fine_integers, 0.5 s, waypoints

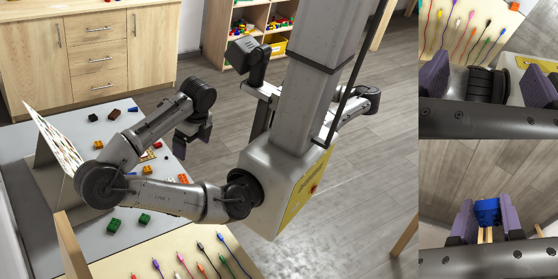R 276 -536 70, 0 0 -100, -93 -36 0, 30. L 199 222 427, 1 1 -100, 1 -100 -1, 94. Base. Camera -317 916 1182, 42 -64 -64, -77 -62 11
27606,-53573,6997,-25887,17729,33,3048,19900,22164,42698,-31310,-144,-85,9400,0,0,0

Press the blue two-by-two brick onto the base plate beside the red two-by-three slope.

27718,-53577,5530,-25893,17738,27,0,19936,22182,42720,-31307,-142,-93,9400,-6,-3,0
